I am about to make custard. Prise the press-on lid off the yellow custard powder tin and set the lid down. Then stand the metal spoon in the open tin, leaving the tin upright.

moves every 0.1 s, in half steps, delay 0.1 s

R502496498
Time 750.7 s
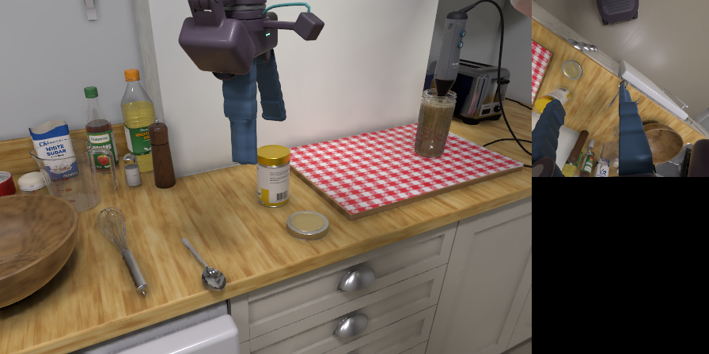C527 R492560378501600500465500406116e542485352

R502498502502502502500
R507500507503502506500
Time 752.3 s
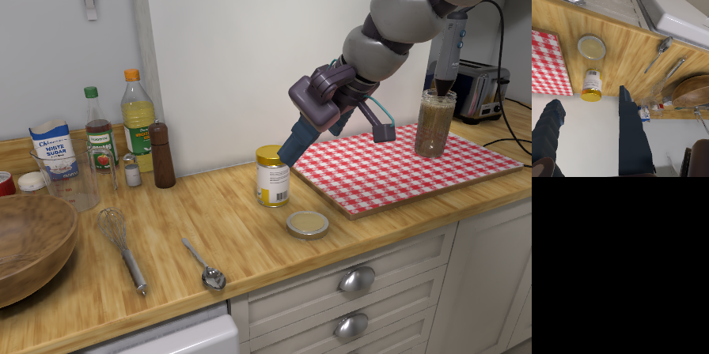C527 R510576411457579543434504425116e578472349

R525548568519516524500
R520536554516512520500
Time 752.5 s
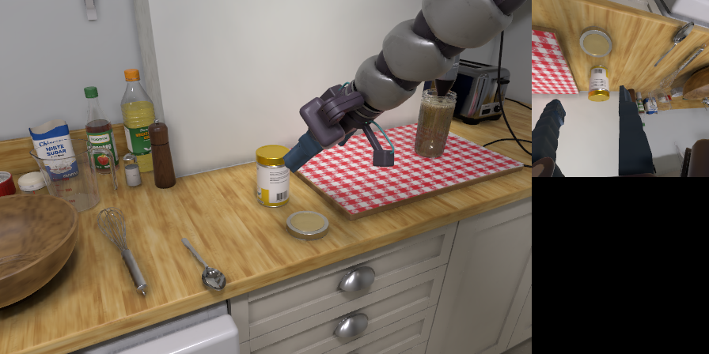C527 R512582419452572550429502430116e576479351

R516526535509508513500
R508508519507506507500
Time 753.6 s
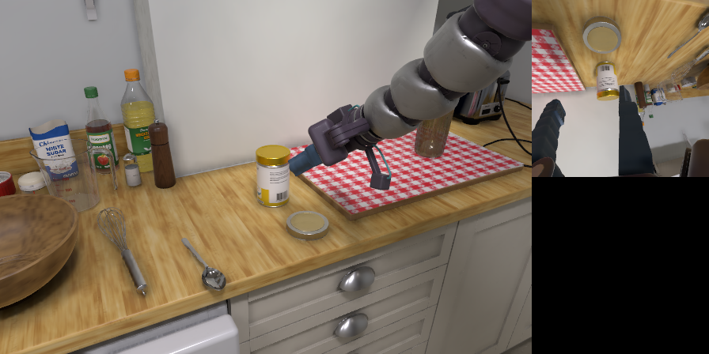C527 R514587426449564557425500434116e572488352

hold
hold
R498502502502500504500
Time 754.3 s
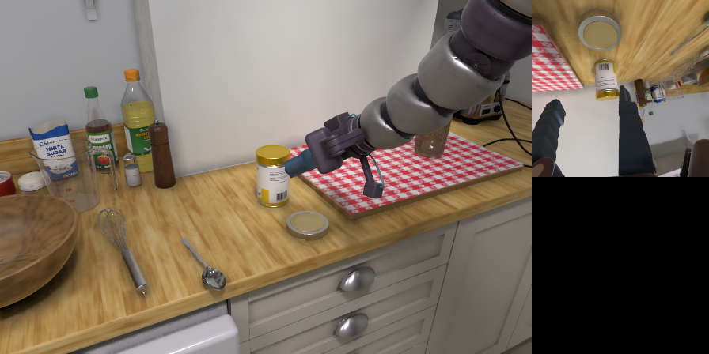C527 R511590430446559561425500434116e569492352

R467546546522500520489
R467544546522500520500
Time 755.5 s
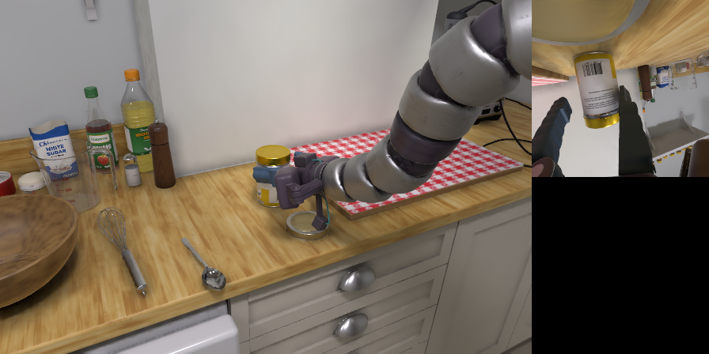C527 R495604453437531571425500434105e556529368

hold
R504496500500500500488
R506494501500500500460
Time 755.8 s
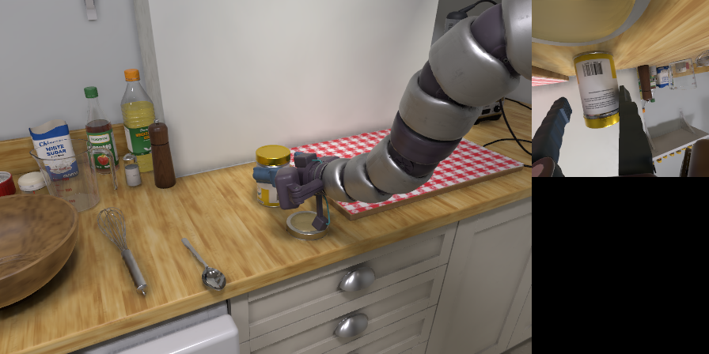C527 R495604453437531571425500433105e556529368

R506494499500500500460
R504496498500500502460
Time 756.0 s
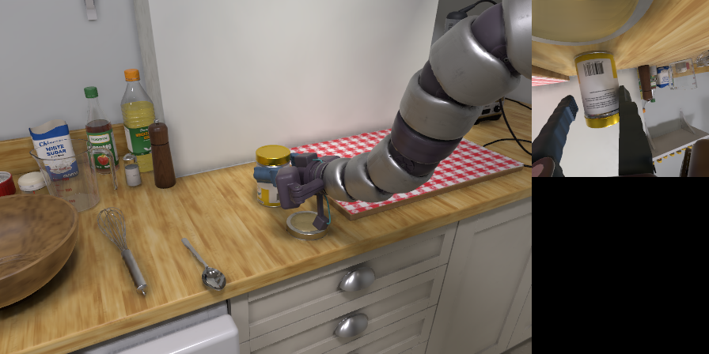C527 R496603453437531571425500433084e556528368

R502496498500500502490
R500496498500500500490
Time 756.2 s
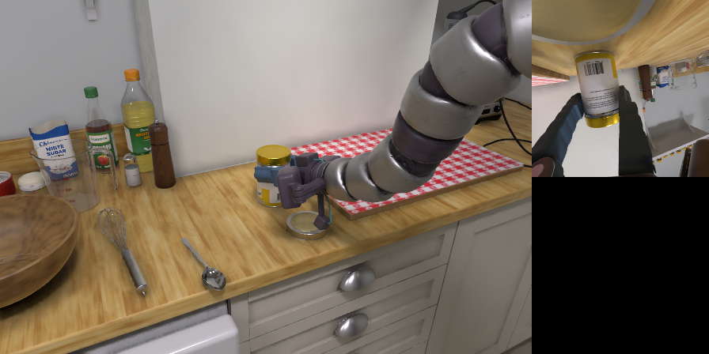C527 R496603453436531571426500433076e557529368

R500496498500500500490
R502496498
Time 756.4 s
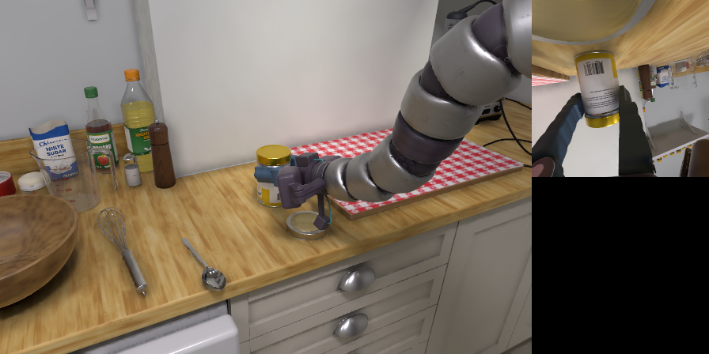C527 R496603453437531571426500433076e557528368

hold
R502496498498500500500
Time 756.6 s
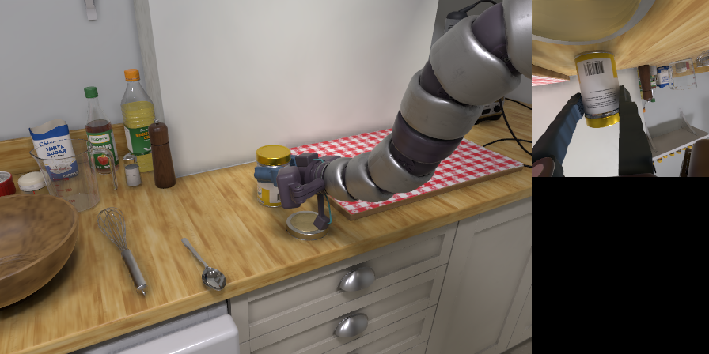C527 R496603453437531571426500433076e556528368

R502500498493500495500
R502504496489500491500
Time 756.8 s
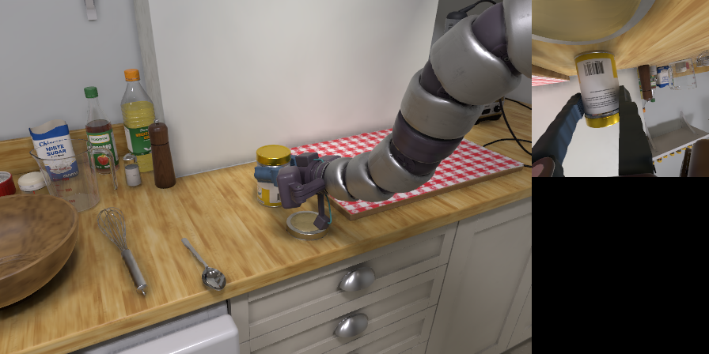C527 R496603453437531571426500433076e557528369

R503506494482500486500
R505506493480500482500
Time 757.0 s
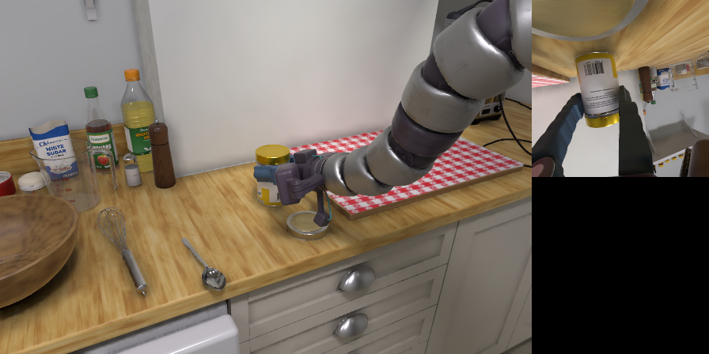C527 R496604453438536570425500433076e557526369

R505506493480500482500
R505504493480500484500
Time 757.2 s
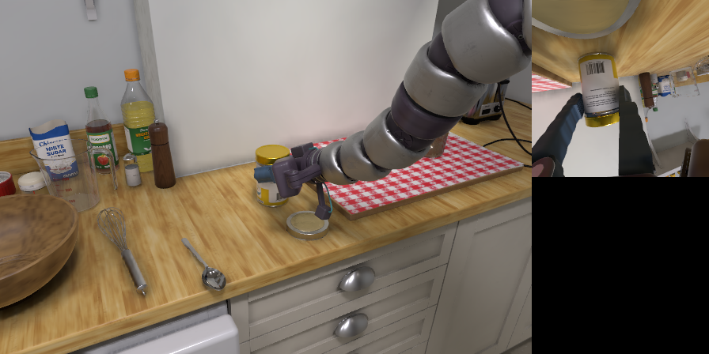C527 R496604453441546566425500434076e558520369

R505504493480498484500
R506504495480498484500
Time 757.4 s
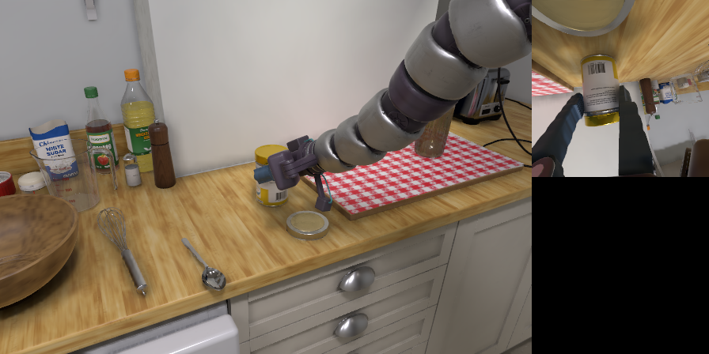C527 R496605452445555563425500434076e559515371

R506502497482500486500
R506502497484500486500
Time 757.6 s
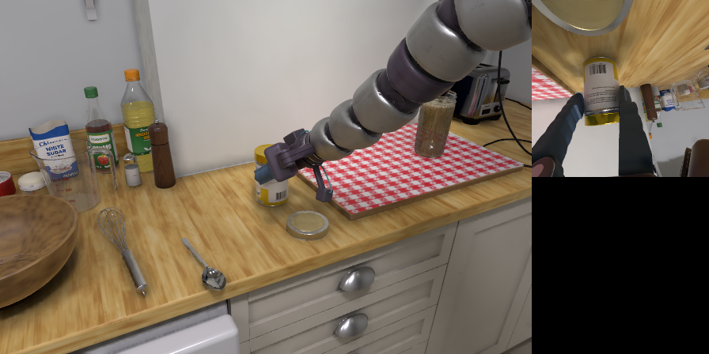C527 R496605452447561559425500434076e560511374

R508502497489500489500
hold
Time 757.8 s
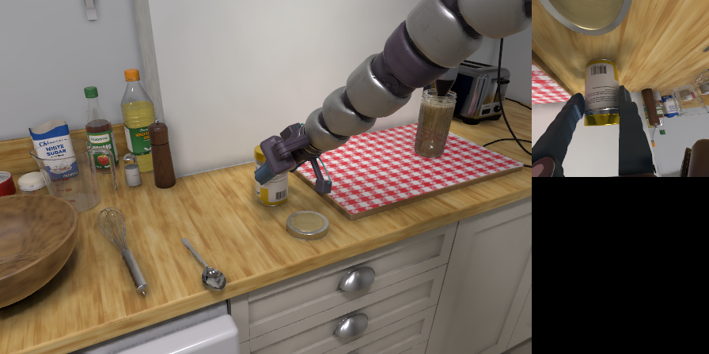C527 R497606452452570553425500434076e561508378

hold
hold
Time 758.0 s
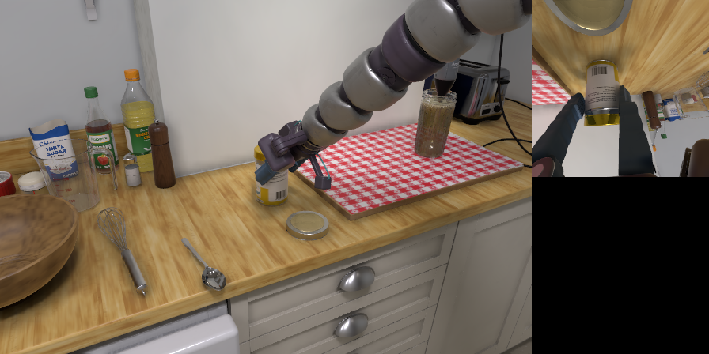C527 R497606452453571553425500434076e562507379

R500500498498500498500
hold
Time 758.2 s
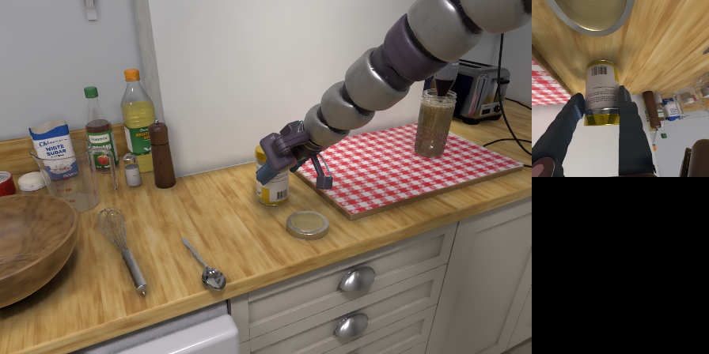C527 R497606452453571552425500434076e561507378

hold
R500500500500500500529
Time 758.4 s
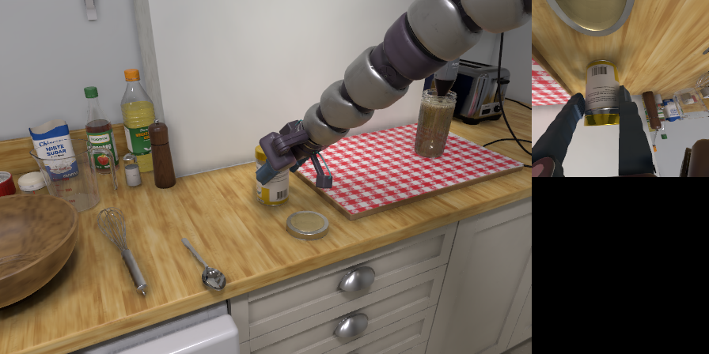C527 R497606452454572552425500434076e561507379

R500500498
hold
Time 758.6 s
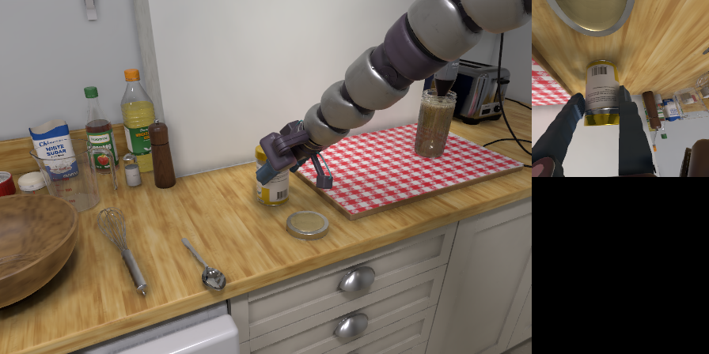C527 R497606452454571552425500434076e562507379

hold
hold
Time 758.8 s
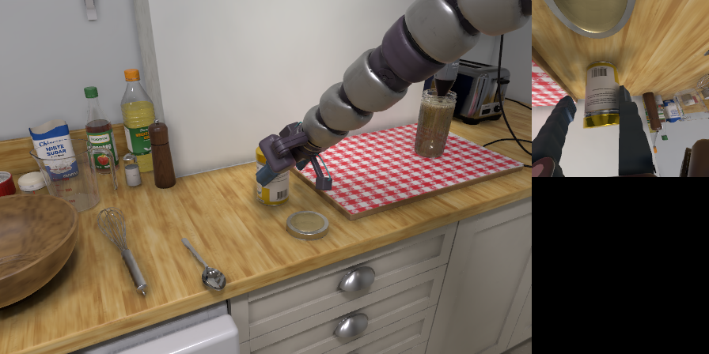C527 R497607452454572552425500434097e561508379

hold
R498492498498500500500
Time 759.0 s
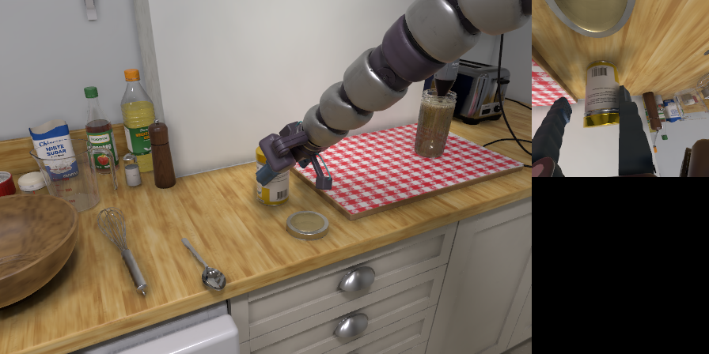C527 R497606452454572552425500434105e562508379

R492482499494498499500
R492472501489500495500
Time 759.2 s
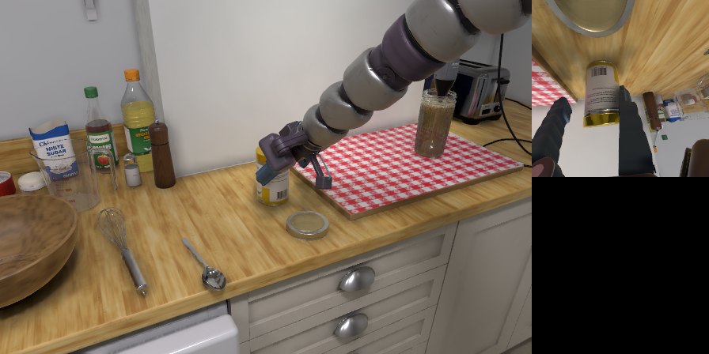C527 R497606452454572552425500434105e562507380

R496466504485502490500
R493456507481500488500
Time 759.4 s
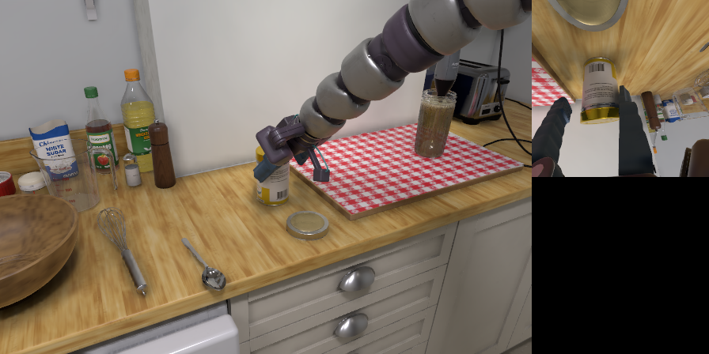C527 R496604452455575548425498433105e564506382

R493456507479500488500
R491456507481500490500
